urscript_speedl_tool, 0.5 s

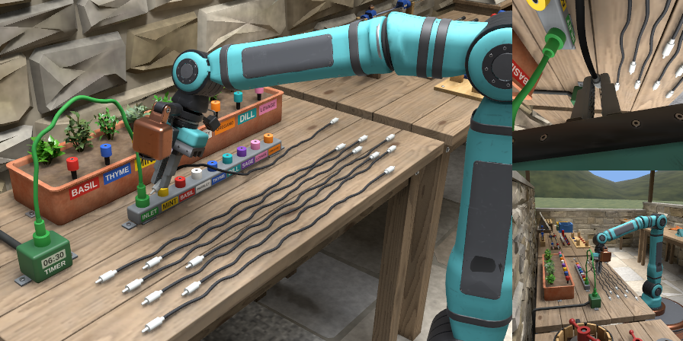R -183 600 1115, -35 91 -23, 83 19 -53, 10. Camera 1527, 0 46 89, 100 -1 0

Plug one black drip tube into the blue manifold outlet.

speedl(in_tool([0.109, -0.024, -0.078, 0.05, 0.66, -0.32]), a=5)
rq_move(255)
